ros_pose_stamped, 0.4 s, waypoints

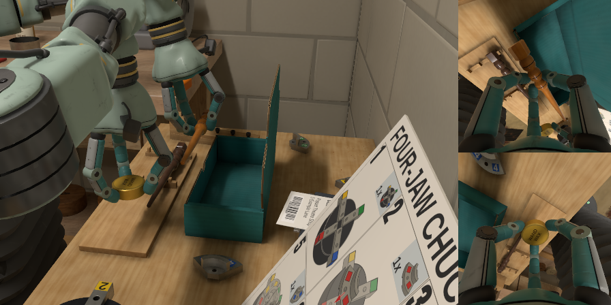R 403 -124 92, 5 -1 -100, -98 18 -5, 40, tips 0 -27 146, 25 14 146, -25 14 146. L 494 58 106, 28 -10 -96, 95 -13 29, 17, tips 0 21 146, 11 -9 144, -11 -10 144. Camera 519 -728 430, 3 90 -43, 100 -3 2
right_pose: {position: {x: 0.4025, y: -0.1237, z: 0.0919}, orientation: {x: -0.639, y: 0.769, z: -0.019, w: 0.015}}
right_gripper: {position: 0.0403}
right_thumb: {thumb_x: 0.0000, thumb_y: -0.0274, thumb_z: 0.1461}
right_index: {index_x: 0.0250, index_y: 0.0141, index_z: 0.1461}
right_middle: {middle_x: -0.0249, middle_y: 0.0137, middle_z: 0.1460}
left_pose: {position: {x: 0.4938, y: 0.0579, z: 0.1062}, orientation: {x: 0.749, y: 0.646, z: 0.076, w: 0.129}}
left_gripper: {position: 0.0174}
left_thumb: {thumb_x: 0.0000, thumb_y: 0.0206, thumb_z: 0.1463}
left_index: {index_x: 0.0110, index_y: -0.0095, index_z: 0.1437}
left_middle: {middle_x: -0.0114, middle_y: -0.0097, middle_z: 0.1435}

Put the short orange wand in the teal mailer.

right_pose: {position: {x: 0.4300, y: -0.1213, z: 0.0948}, orientation: {x: -0.639, y: 0.769, z: -0.020, w: 0.016}}
right_gripper: {position: 0.0257}
right_thumb: {thumb_x: 0.0000, thumb_y: -0.0194, thumb_z: 0.1434}
right_index: {index_x: 0.0133, index_y: 0.0072, index_z: 0.1415}
right_middle: {middle_x: -0.0129, middle_y: 0.0072, middle_z: 0.1415}
left_pose: {position: {x: 0.5679, y: 0.0423, z: 0.0971}, orientation: {x: 0.727, y: 0.664, z: 0.104, w: 0.141}}
left_gripper: {position: 0.0025}
left_thumb: {thumb_x: 0.0000, thumb_y: 0.0108, thumb_z: 0.1424}
left_index: {index_x: 0.0082, index_y: -0.0045, index_z: 0.1415}
left_middle: {middle_x: -0.0076, middle_y: -0.0038, middle_z: 0.1407}
